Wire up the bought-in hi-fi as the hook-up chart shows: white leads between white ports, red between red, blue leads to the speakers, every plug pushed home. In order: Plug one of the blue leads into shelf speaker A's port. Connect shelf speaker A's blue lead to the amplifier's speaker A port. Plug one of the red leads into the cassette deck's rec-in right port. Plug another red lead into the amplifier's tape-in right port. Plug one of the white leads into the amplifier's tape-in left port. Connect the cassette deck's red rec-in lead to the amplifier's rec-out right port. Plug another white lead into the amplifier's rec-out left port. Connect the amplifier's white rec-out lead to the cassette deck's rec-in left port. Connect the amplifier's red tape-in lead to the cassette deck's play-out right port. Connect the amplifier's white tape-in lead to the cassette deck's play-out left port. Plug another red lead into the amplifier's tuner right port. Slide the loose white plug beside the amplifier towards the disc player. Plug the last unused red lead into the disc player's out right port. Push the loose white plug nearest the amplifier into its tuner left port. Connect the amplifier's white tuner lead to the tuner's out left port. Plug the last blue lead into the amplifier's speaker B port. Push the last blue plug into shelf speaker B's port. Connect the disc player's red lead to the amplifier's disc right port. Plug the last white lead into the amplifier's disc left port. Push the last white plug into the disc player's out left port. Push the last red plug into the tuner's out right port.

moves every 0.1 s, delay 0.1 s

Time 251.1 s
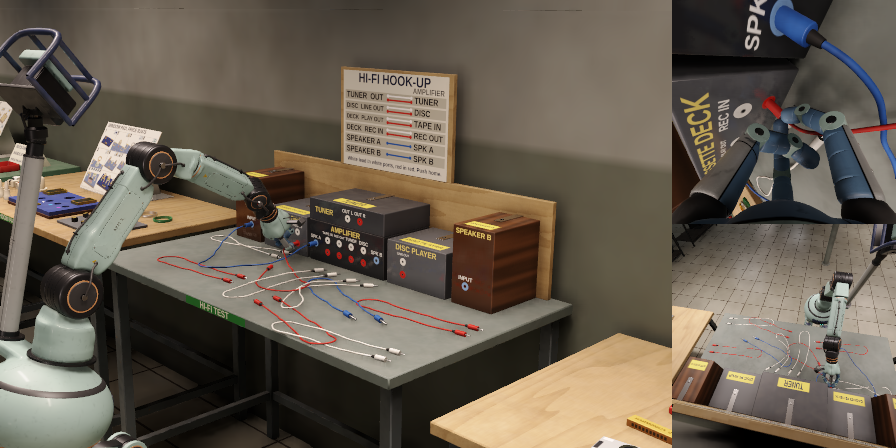C514 R463680891536574557434563460013t500528602i508500641m492500642e380600802

Rt500500498
hold
hold
Ri498502500m503501499
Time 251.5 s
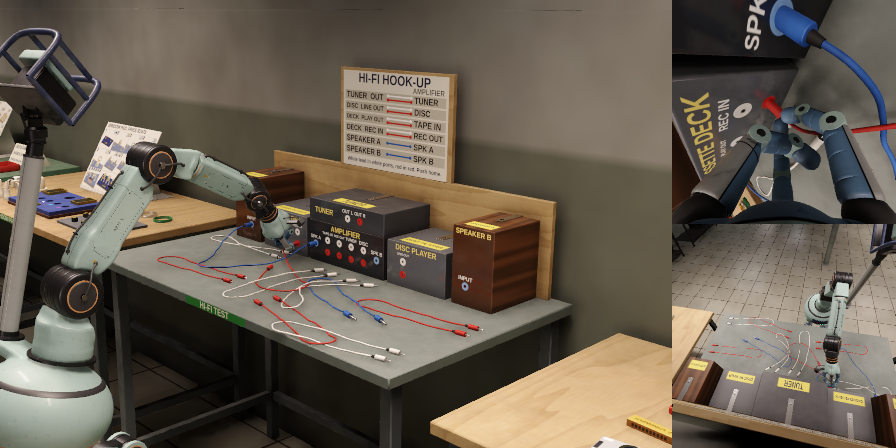C514 R463680891536574557434563460013t500528600i508500641m492500642e380600802

Ri507504499m493504499
Rt500500501
Ri507504499m493504499
Rt500500502i510507503m491507502
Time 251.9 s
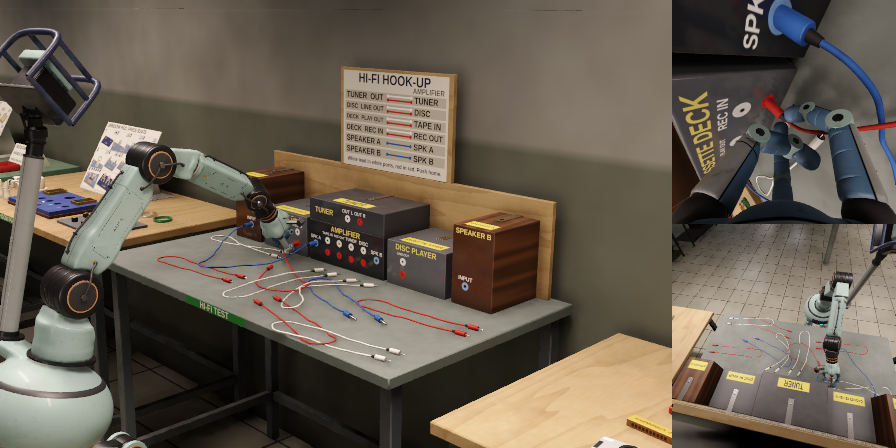C514 R463680890536574557434563460022t500528600i513504640m486504641e380600802

Rt500500502i505505505m496505504
Ri500503503m499504503
Rt500500498i497501503m502502503
Ri498501502
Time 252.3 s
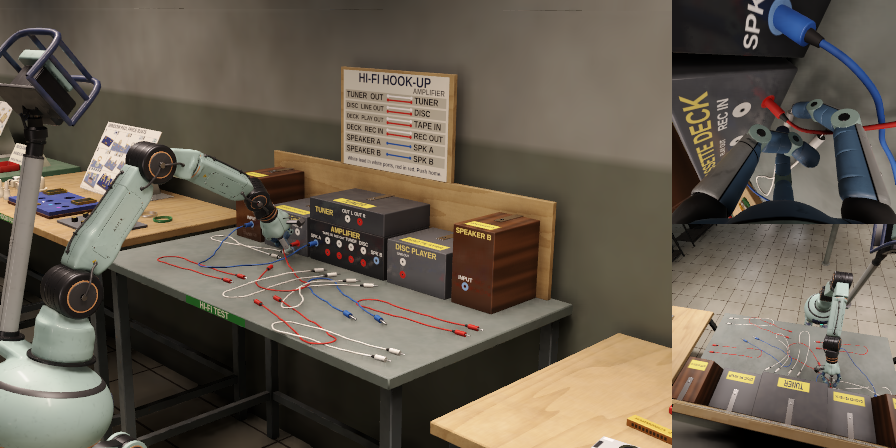C514 R463680890536574557433563460029t500528602i517509644m482509645e380600802

hold
hold
R497495497i500500501
R493490493500499501500t500500501
R487483486498493502500
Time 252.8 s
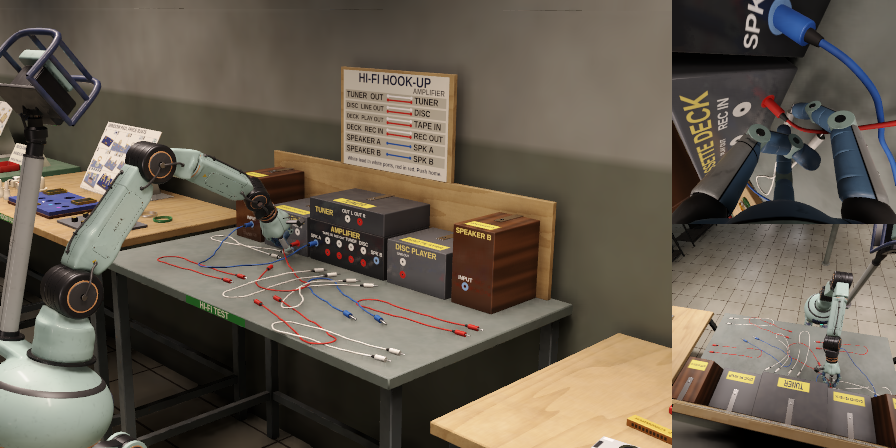C514 R462678890535574557433563460028t500528600i517510647m483510646e378599800

R483479482496486502500t500500502
R485484484492477503500t500500502
R490492489489469505500
R494497492488466505500
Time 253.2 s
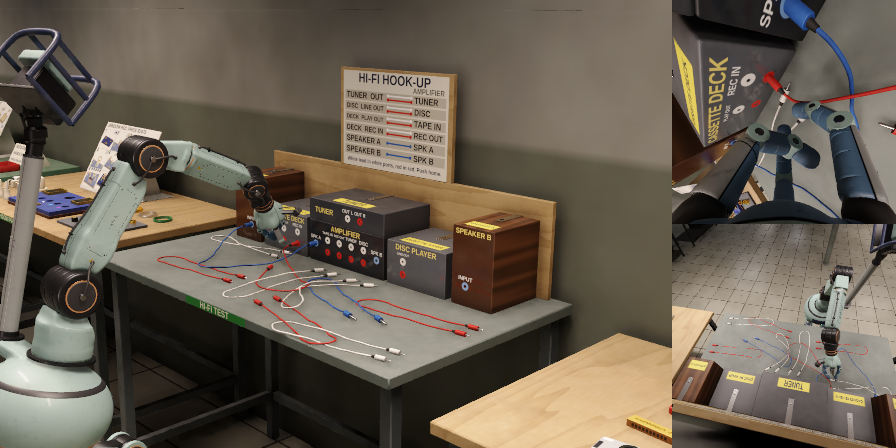C514 R455671883518580558445556439028t500528602i517510647m484510646e379598797

R494498492488465503500
R492498492487464501500
R492499492488464499500
R491500493489464498500
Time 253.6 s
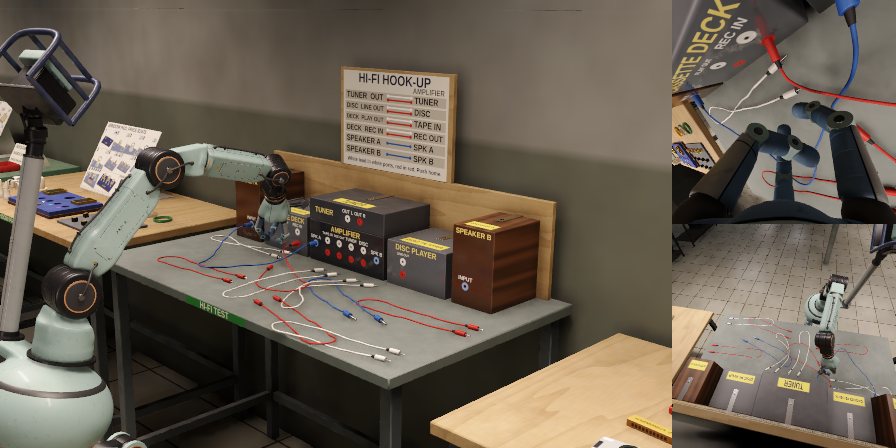C514 R451670880488589543484541410028t500528603i517510647m484510646e389608803

R490499492490464497500
R489500492492463496500
R489500491494462496500
R489500491496463496500
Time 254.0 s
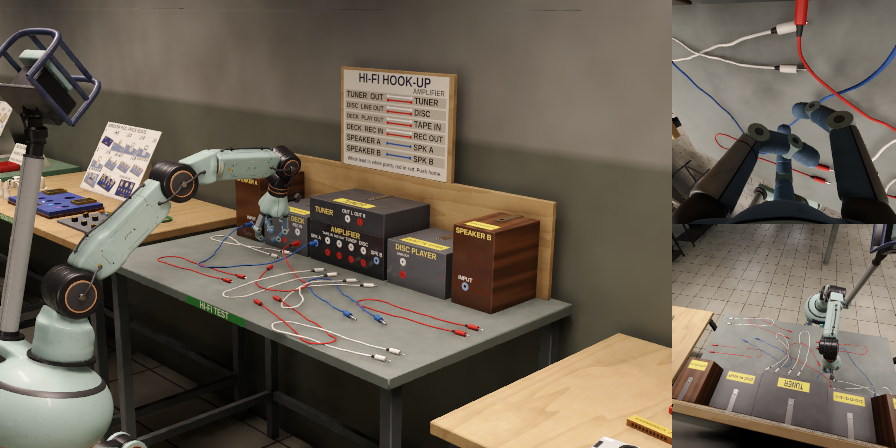C514 R446670875476595521536529411028t500528602i517510647m484510646e393616810

R489499491497463496500
R489499490498463497500
R489500490499463497500
R489500489500463498500
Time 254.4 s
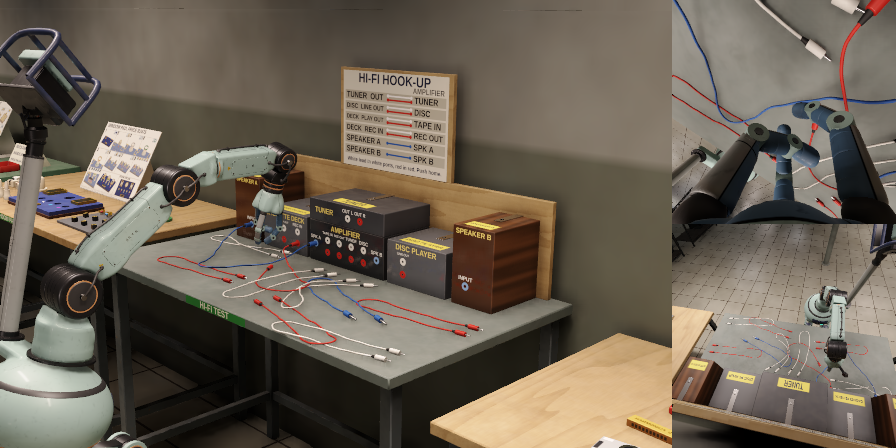C514 R441670871475597503580523444028t500528603i517510647m484510646e391616812

R490500489500463499500
R490500489501463500500
R490500489501463501500
R491500488501463502500
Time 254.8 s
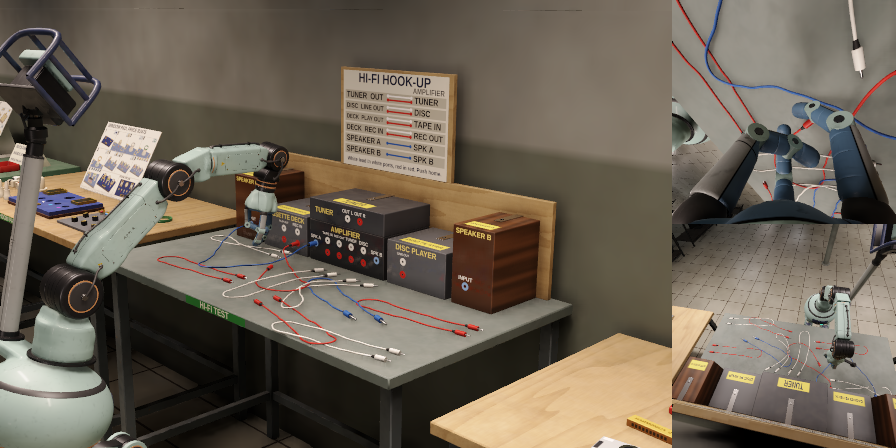C514 R437670865478597491598522496028t500528602i517510647m484510646e387612811

R491501489500463503500
R491501489499462504500
R492501489498463505500
R492502490497464506500
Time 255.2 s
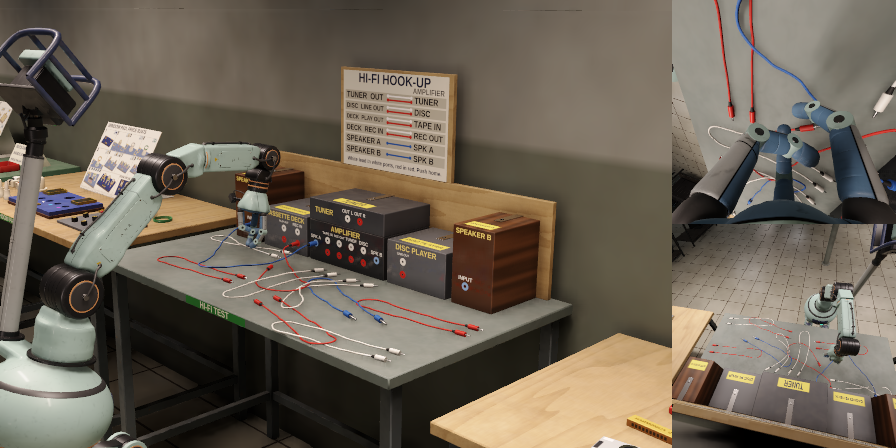C514 R433670860481596480583526549028t500528603i517510647m484510646e384609811

R492502491496464506500
R492503491494464506500
R491504491493464505500
R491504491492465504500
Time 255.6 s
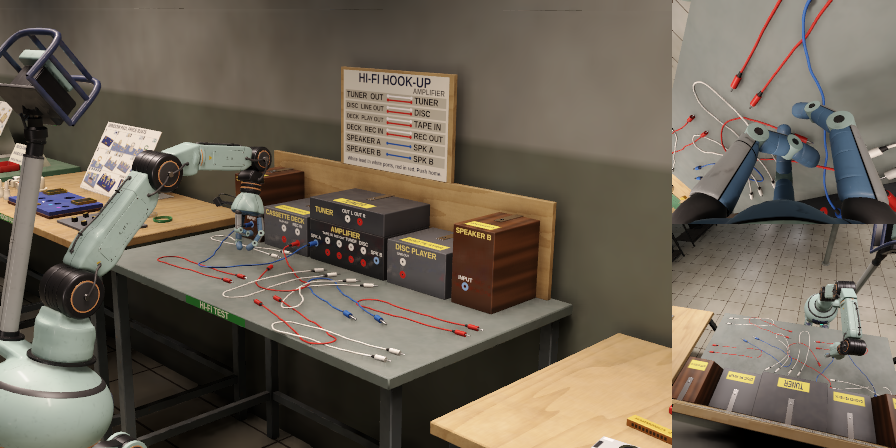C514 R430671855488593465543537583028t500528602i517510647m484510646e380607812

R491503492491465504500
R491504493489465503500
R491505492488466501500
R490505492488465499500
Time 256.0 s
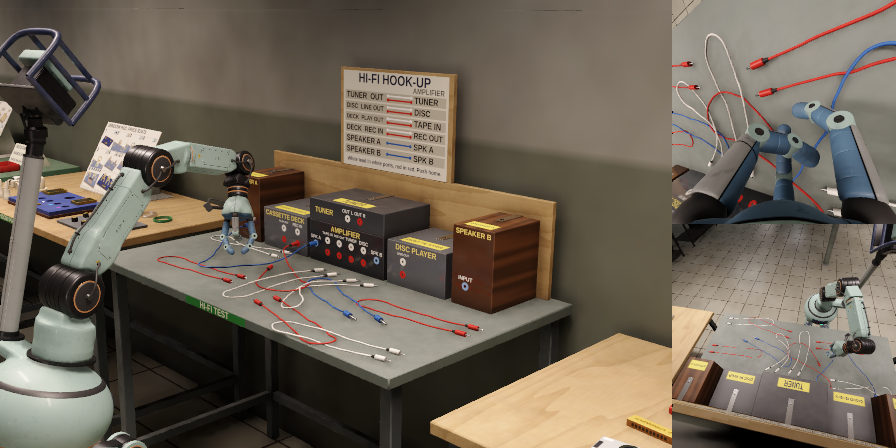C514 R426673851507586450494551586028t500528602i517510647m484510646e373603811

R490505492488466497500
R490505493488468496500
R490505493489470495500
R492504495492478496500
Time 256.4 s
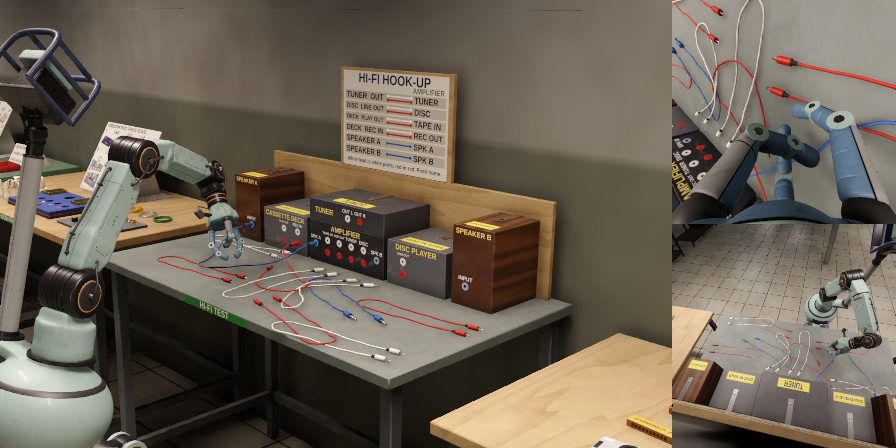C514 R423675847537576446458566563028t500528603i517510647m484510646e365596807

R495502497496486497500
R498501499498493498500
R499500499
hold
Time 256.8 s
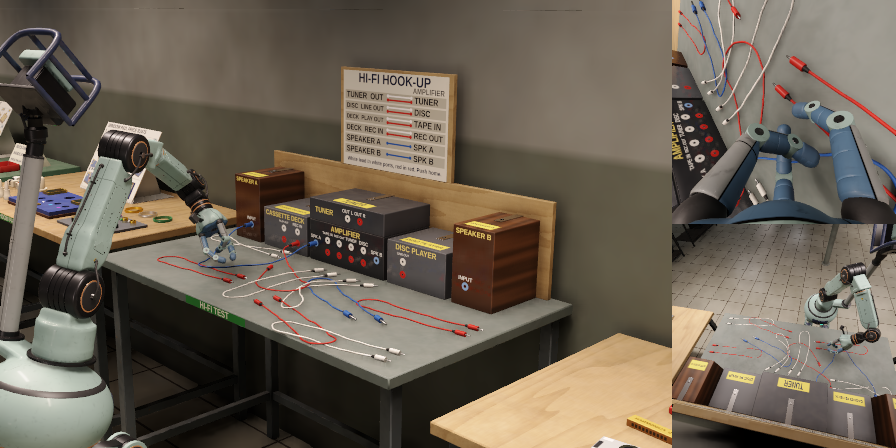C514 R421676846550570450450571549028t500528602i517510647m484510646e362594804

hold
R503503496
R507506492
R512511487501499500500
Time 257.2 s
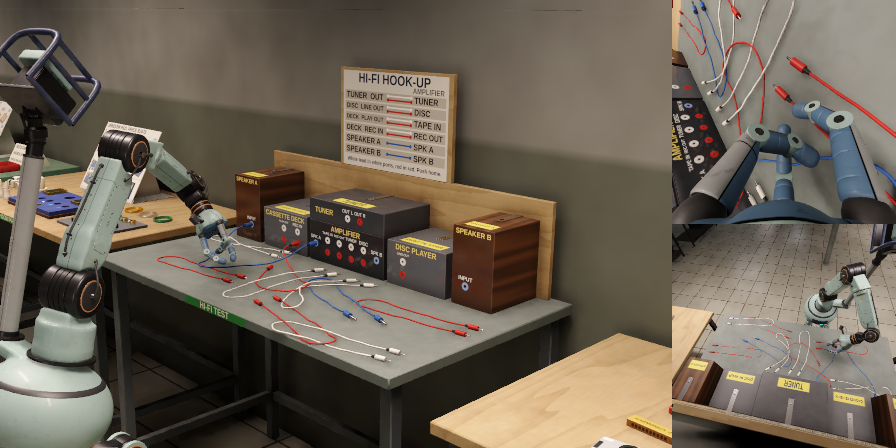C514 R423677844550571450450571549028t500528603i517510647m484510646e363594804

R515515484501498500500
R512516486
R508516491500499500500
R504514496
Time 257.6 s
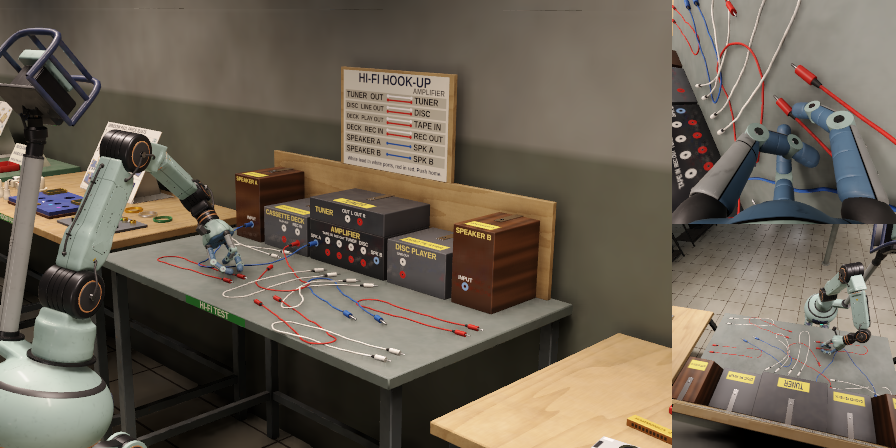C514 R428684839551571452449570549028t500528602i517510647m484509646e364593803

R502510499
Rm500501501
R501504499i501506502m499504503
Ri501511502m498507504
Ri502514503m498510504
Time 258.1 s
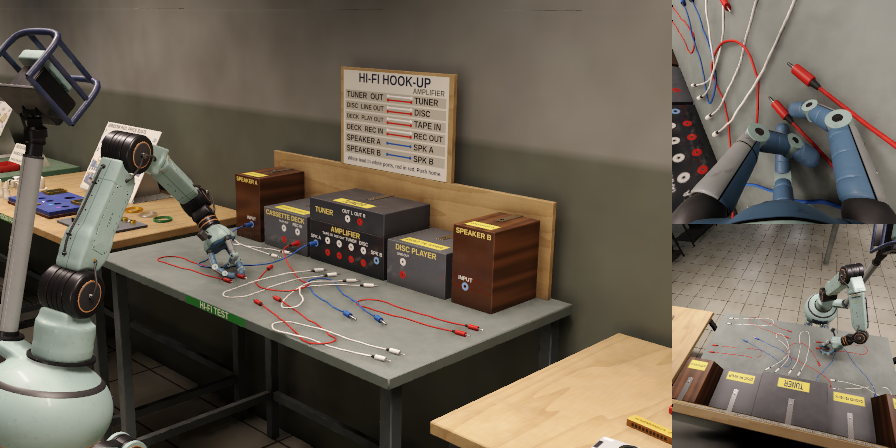C514 R428686839551571452449571549025t500528602i516506646m485506646e365594803

Ri489503500m510501500
Ri484496493m516494491
Ri485496493m515494491
Ri494501497m507497495
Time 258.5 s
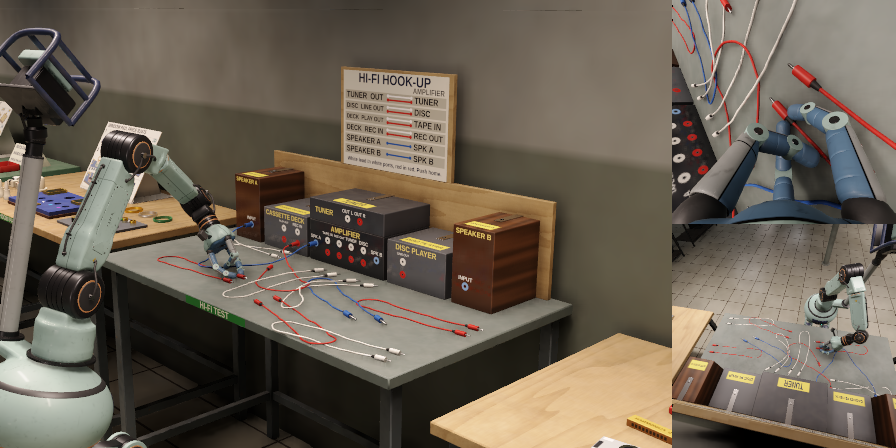C514 R428686838551571452449570549016t500528603i509504644m492504644e365594803

Ri496504500m508500497
Rm509500496
Ri498504500m509499496
Rt500500497i498505500m509498495
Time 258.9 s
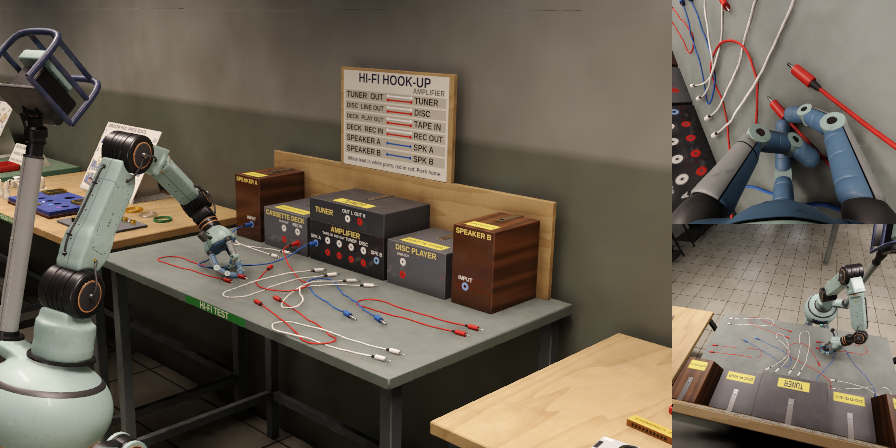C514 R428686838551571452449571549015t500528603i509504644m492503644e365594803

hold
hold
hold
hold
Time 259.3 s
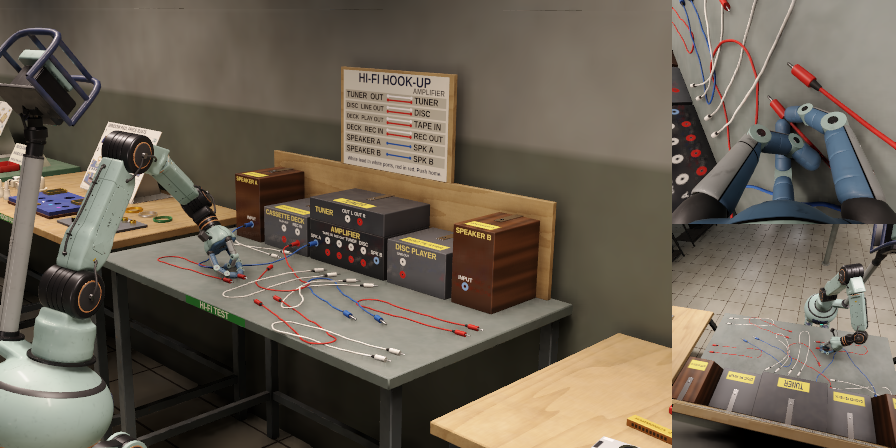C514 R428686838551571452449571549015t500528600i510504644m492503643e365594803

R499497500
R499493500
R500490500t500500502
R500490500t500500503i492499497m509497495
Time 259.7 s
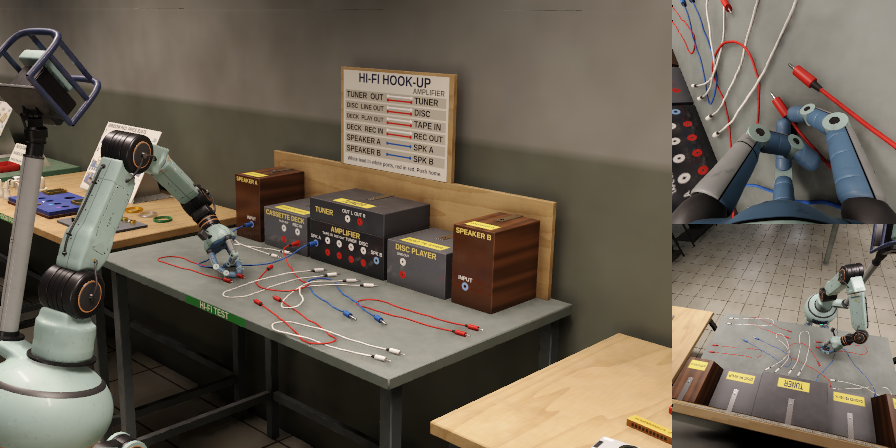C514 R428684838551571452449570549016t500528600i511508645m494503642e364593802

R500493500t500500502i490497496m510497494
Rt500500499i489496495m511497493
Rt500499498i488496495m512498493
Rm513498492
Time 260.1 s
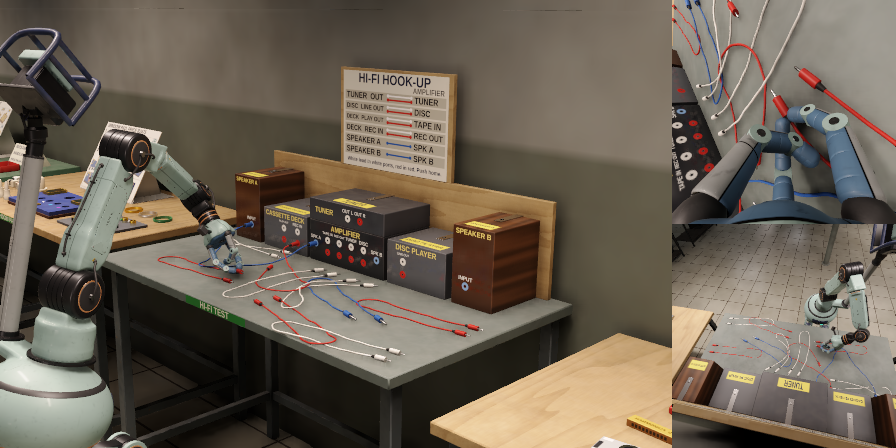C514 R428682838551571452449570549015t500528601i510507645m494501642e364593802

Ri491494496m511496493
Ri486491491m514494490
Ri486492491m515495490
Rt500501501i487496492m515498491
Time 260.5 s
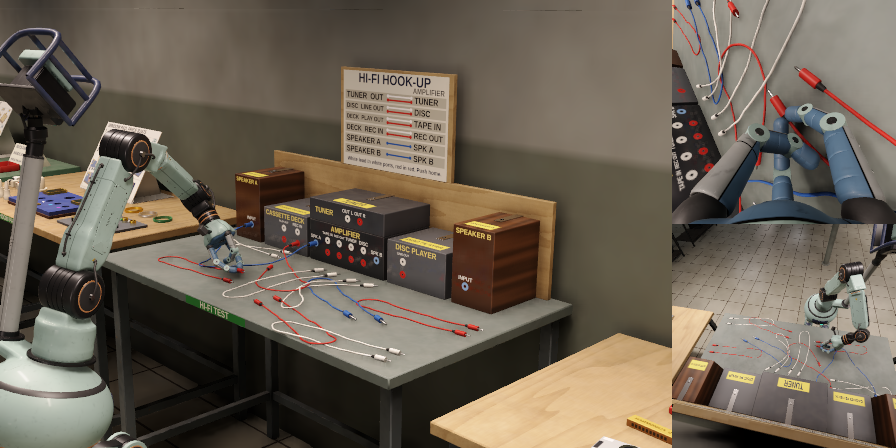C514 R428682838551571452449570549013t500527600i509502644m493498642e364593802

Ri488499494m515499491
Rt500501502
hold
hold
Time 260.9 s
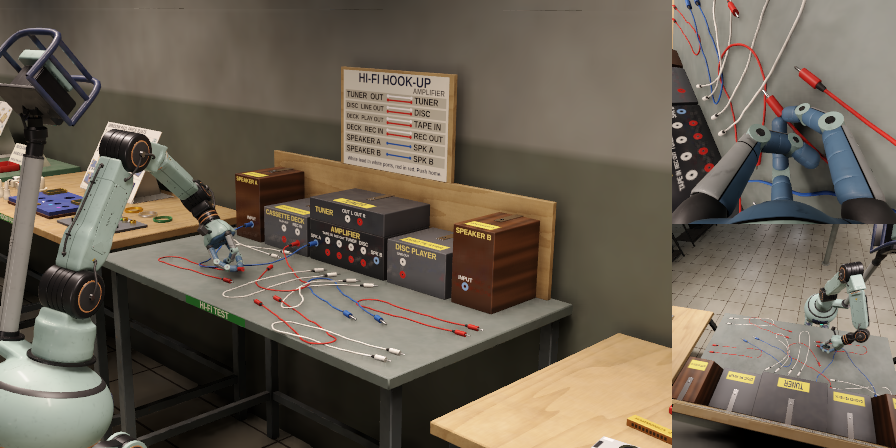C514 R428682838551571452449570549013t500528602i509501643m493498641e364593802

hold
hold
R500494500
R502487501500498500500
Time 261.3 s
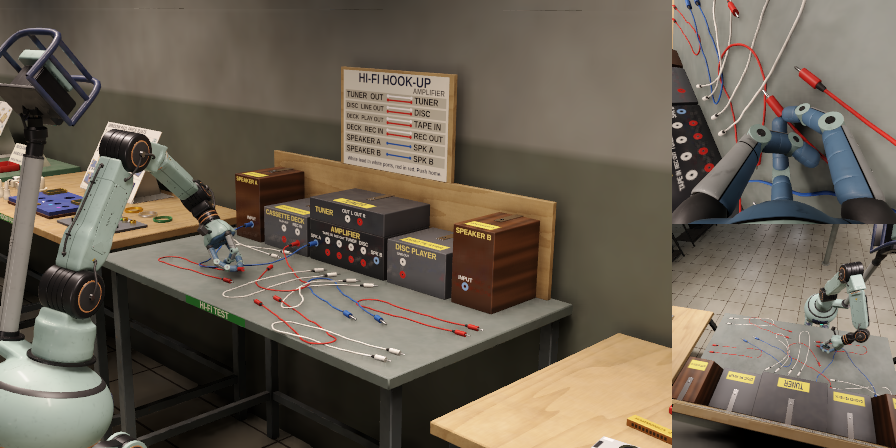C514 R428681838551571452449571549013t500529602i508501643m493498641e364593801

R508480503498492502500
R516477506496484503500
R526479510495475503500
R532485512494469503500
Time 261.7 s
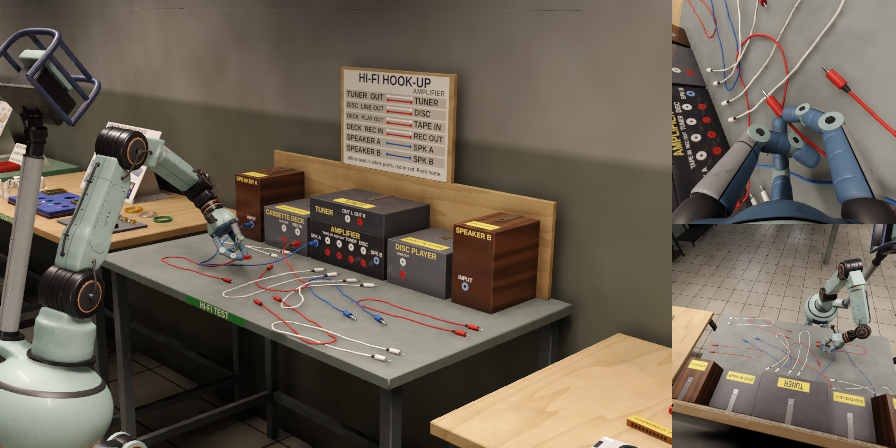C514 R435672842559571461436570532013t500529602i508501643m493498641e362590797

R534490513492466503500
R534493514492465502500
R534497514492465501500
R534501514492465500500
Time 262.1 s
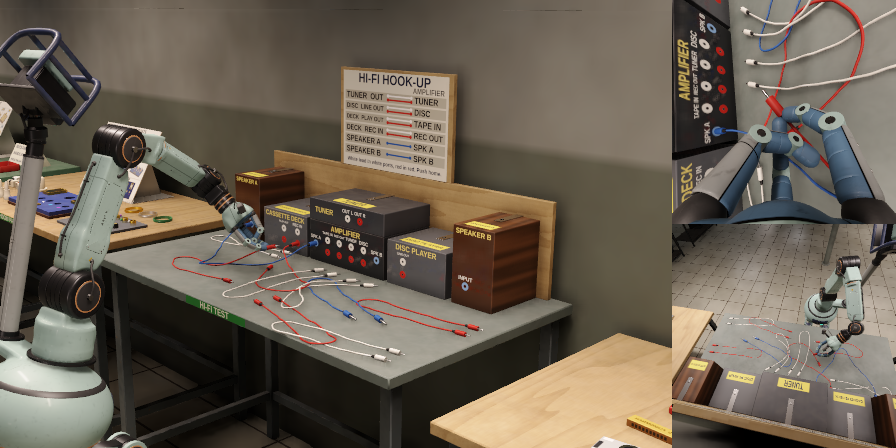C514 R451669848569571486428568488013t500529602i508501643m493498641e363588792

R534505514492465499500
R535509513492465498500
R535515513492466497500
R534519514493468496500
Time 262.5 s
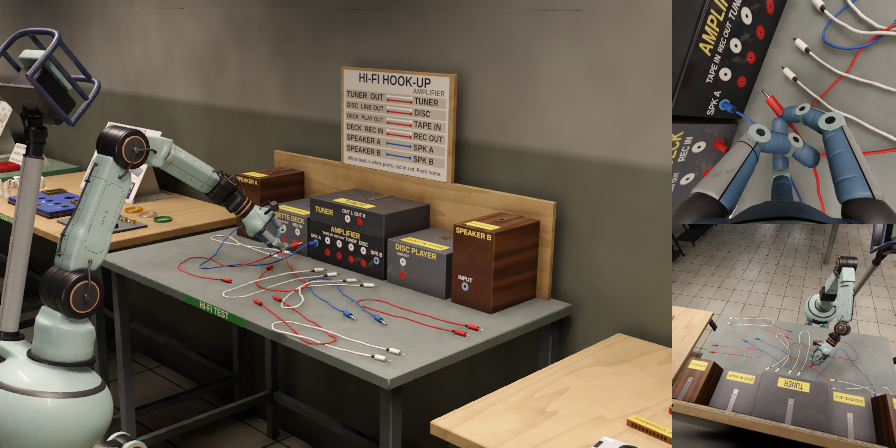C514 R466673855571569514447565446013t500529602i508502643m493498641e367590792

R533519514496476497500
R531516514498485498500
R524511512
R515506508500498499500
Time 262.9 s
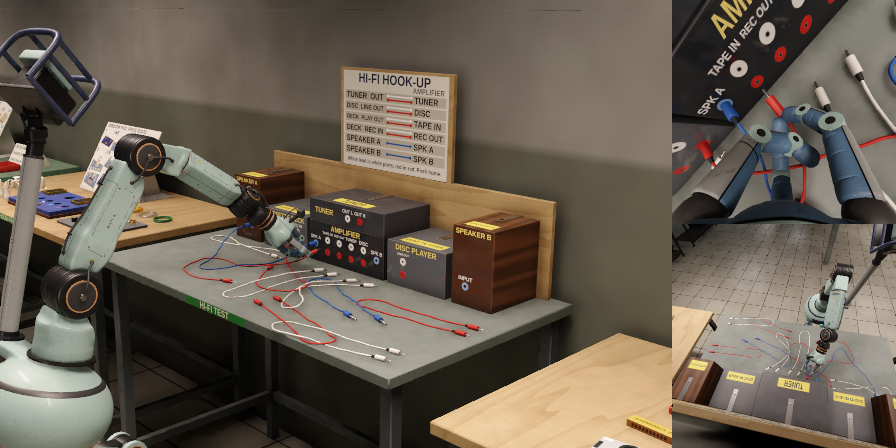C514 R479680861567568528464564432013t500528603i508502643m493498641e376596797

R507502503
R503501501501499500500
hold
hold
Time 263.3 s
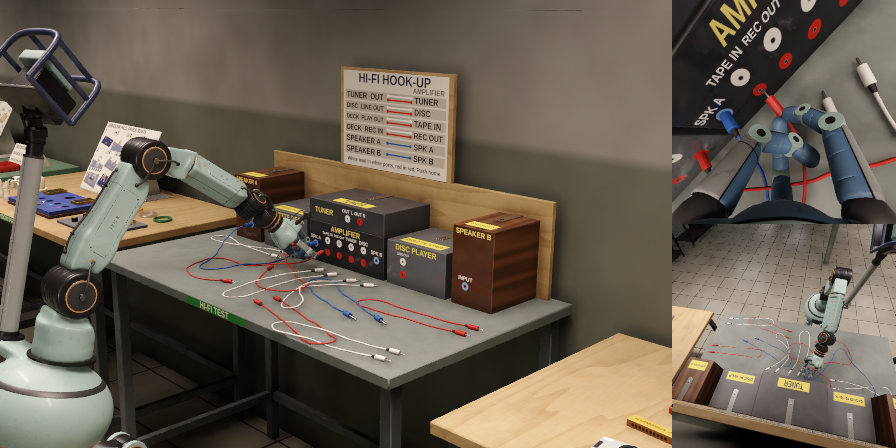C514 R481680862567568529465564432013t500529602i508502643m493498641e378597797

R495498495
R490495490500501500500
R483490484499505501500
R479487481498512503500
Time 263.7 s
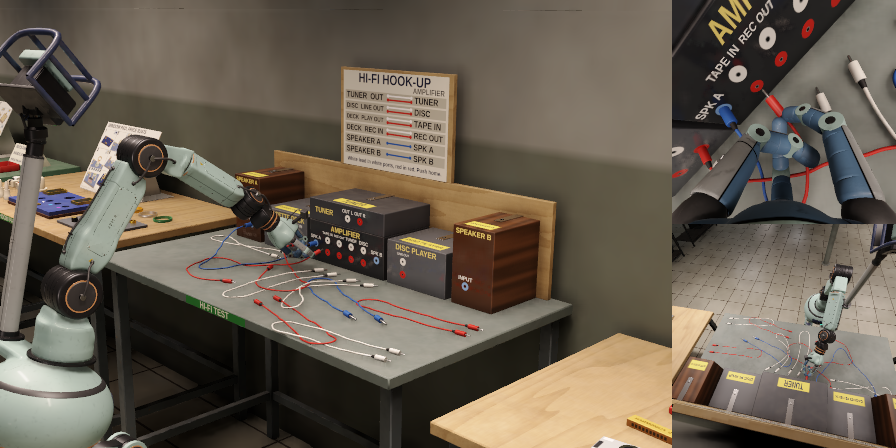C514 R476678858568568527462564433013t500529602i508502643m493498642e374594794

R481487484497522507500
R487488489497531509500
R490489492498535511500
R490489492499536511500
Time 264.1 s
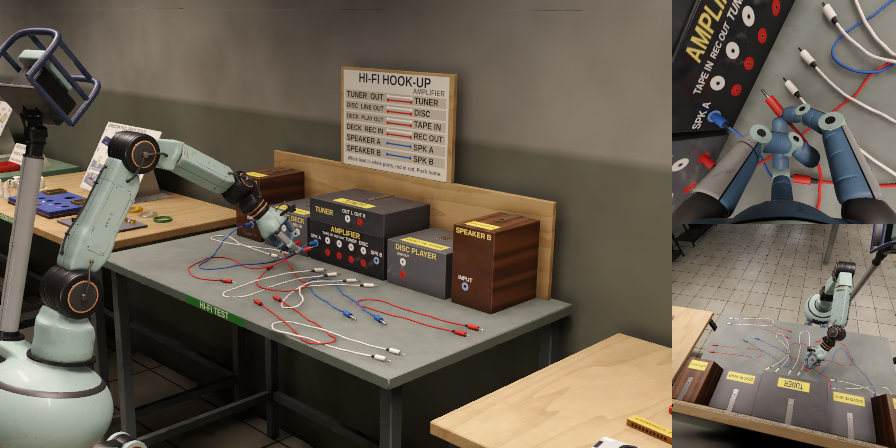C514 R470673852564577497431555453013t500529602i508502643m493498642e372594797

R490490491500535511500
R490491490501535512500
R490491490503536512500
R491491490504537510500
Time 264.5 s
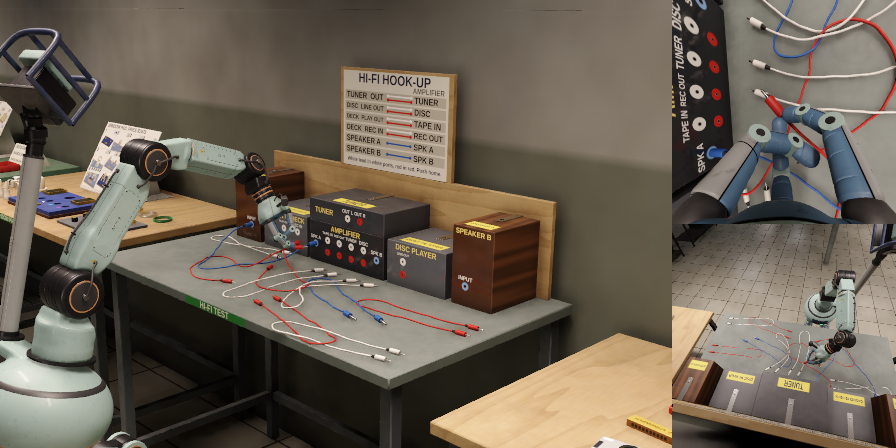C514 R465668847541586471409542497013t500529602i508502643m493498642e379601804

R492492490504536509500
R493493490505537508500
R493494491506537506500
R493494491506537504500
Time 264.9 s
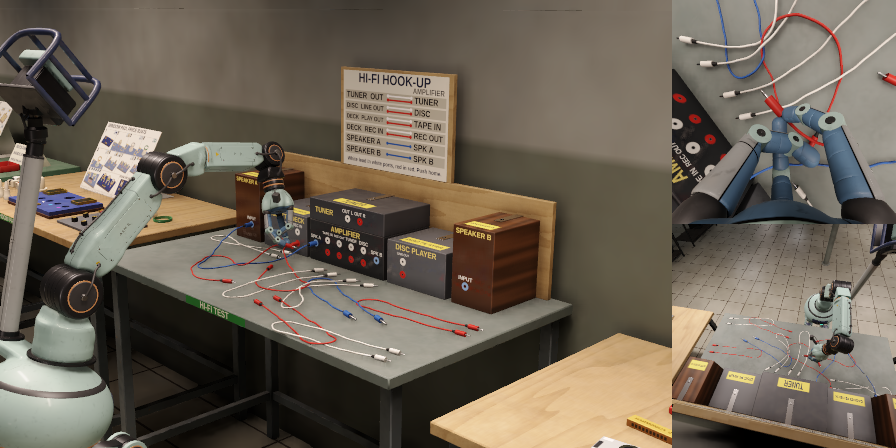C514 R461665842513592463419531549013t500528602i508502643m493498642e388610808

R494495491506537503500
R495495492506537502500
R495496493506537501500
R495497494505537500500
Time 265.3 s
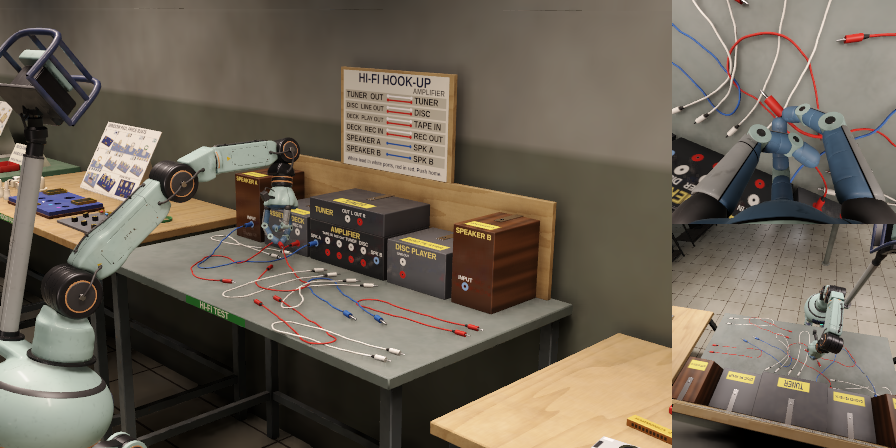C514 R458662839492595471457523587013t500529602i508502643m493498642e393614807

R495497495505537500500
R495497495504538499500
R496498496503538498500
R496498497502537498500
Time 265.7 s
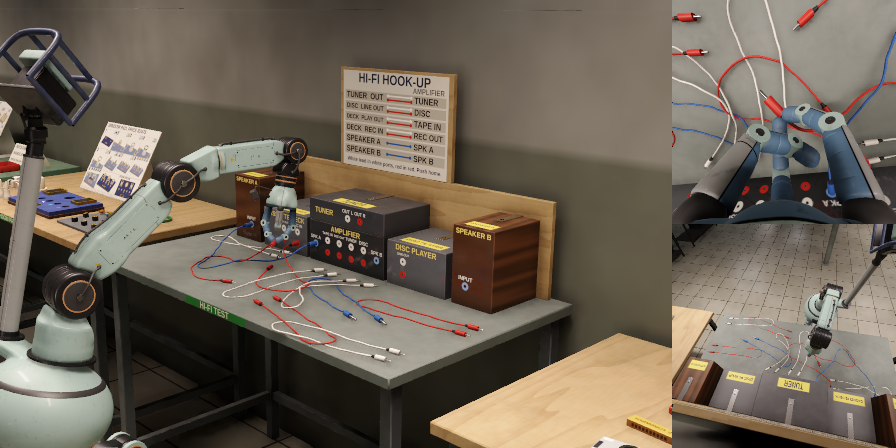C514 R456661837481597484512518598013t500529602i508502643m493498642e394611802

R497499498501537498500
R498499499501535498500
R498500500500522499500
R499499500
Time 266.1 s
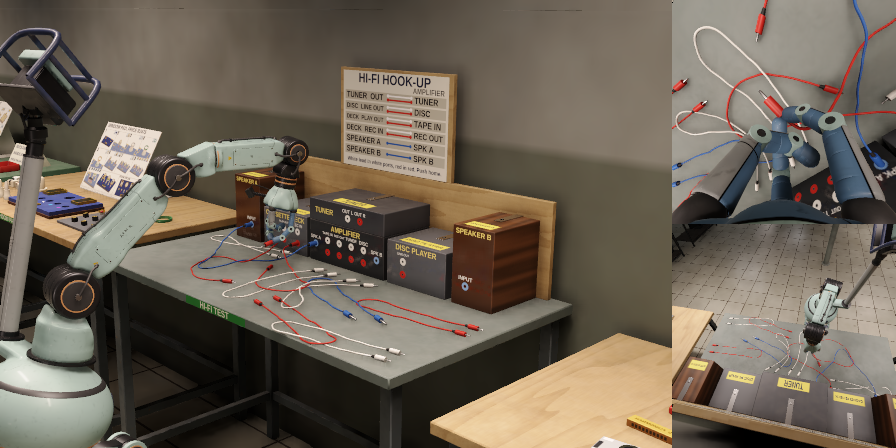C514 R454661837478597495555517582013t500529602i508502643m493498642e392608798

hold
hold
R500501500500516499500
R499501501499532498500
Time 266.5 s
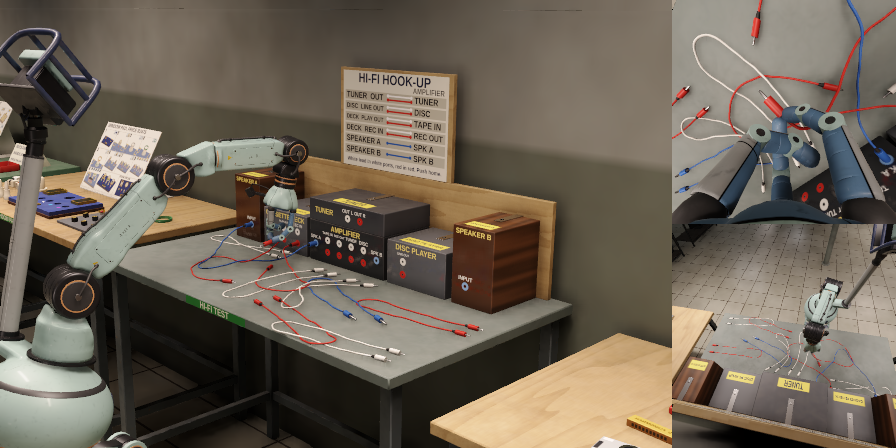C514 R454661837478598496563517576013t500529602i508502643m493498642e392607798

R499500502499536499500
R500500503499537499500
R501502503498538500500
R501502504498537501500
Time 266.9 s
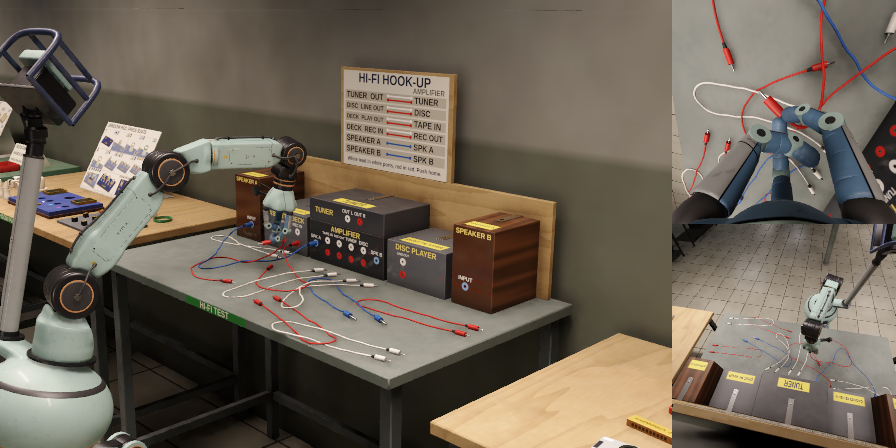C514 R454662839480598506594517530013t500528603i508501643m493498642e390604795

R503502505499537502500
R504503505499537502500
R505504505499537503500
R505504507500537504500
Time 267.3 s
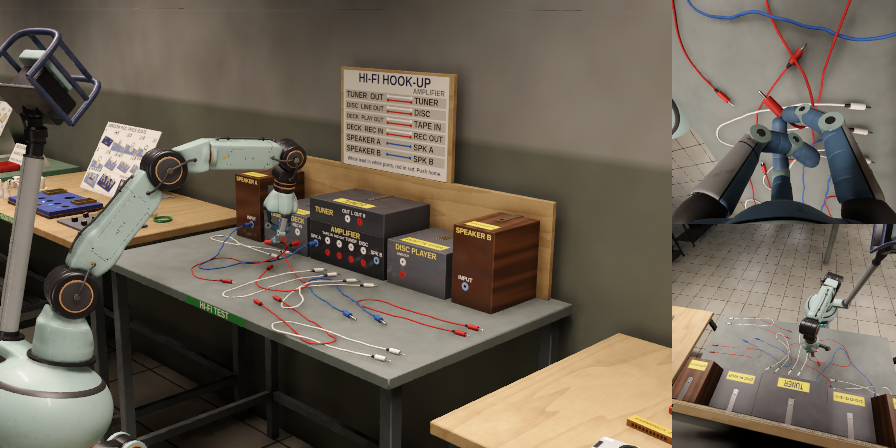C514 R456663841482597514594521474013t500529602i508501643m493498642e389603794

R507505507501537505500
R508506507502537505500
R509507508503536505500
R509507509504536505500
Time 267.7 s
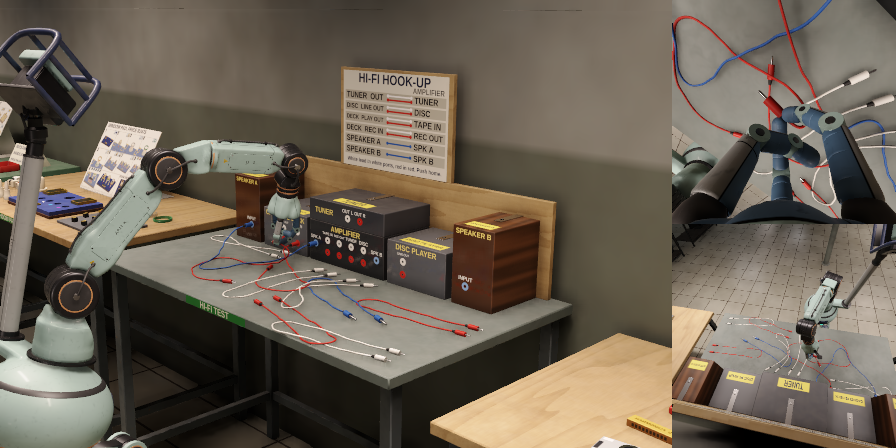C514 R459666845485596526565529429013t500529602i508502643m493498642e390603793

R510508509506536505500
R511508510507536505500
R512509510508536504500
R512510510509536503500
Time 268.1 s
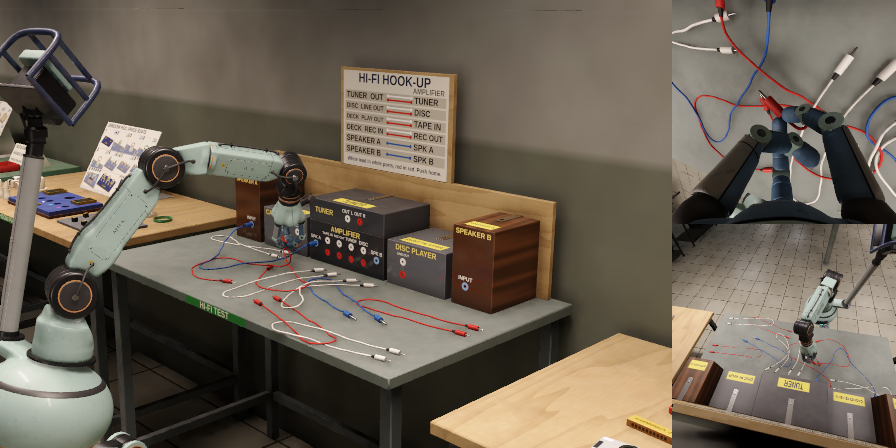C514 R465669850496592540517540410013t500529602i508502643m493498641e388600791

R512510510509536501500
R512510511510535500500
R511510512510535499500
R512510512509534498500
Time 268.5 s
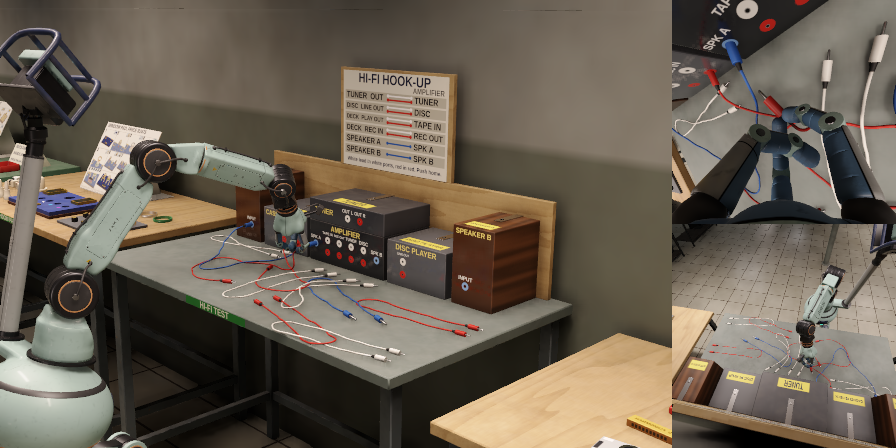C514 R471674854519585549469552421013t500529602i508502643m493498641e382596790

R517512516508529497500
R521514519505521497500
R520512516503512498500
R513507511501504499500
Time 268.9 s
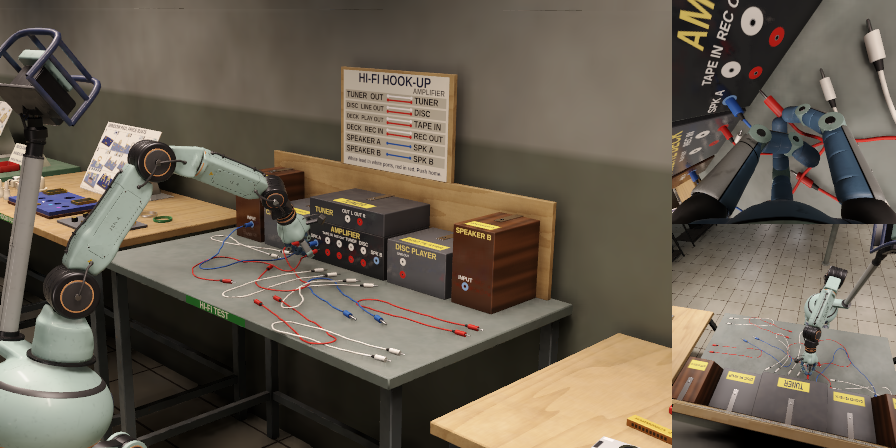C514 R479679861537581546447559439013t500528603i508502643m494498641e384599794

R507503505
hold
hold
hold
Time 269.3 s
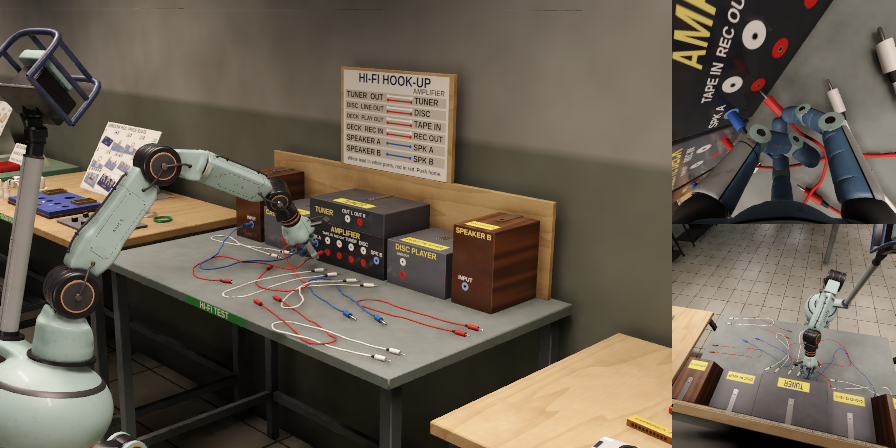C514 R481680862538580546447559440013t500529602i508502643m493498641e385600795

hold
hold
R500500502499503500500
R501501504499506500500
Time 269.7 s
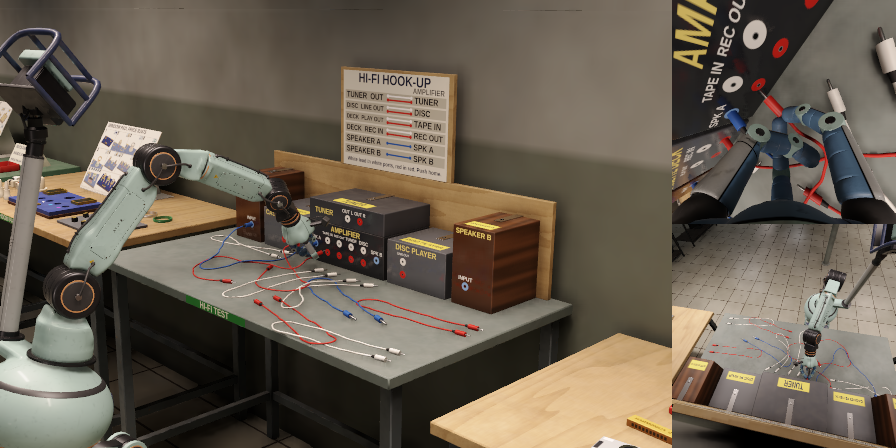C514 R481680862539581545446559440013t500529602i508502643m493498642e385600795

R501501505499508499500
R501501504499508499500
R501502504
R501503504
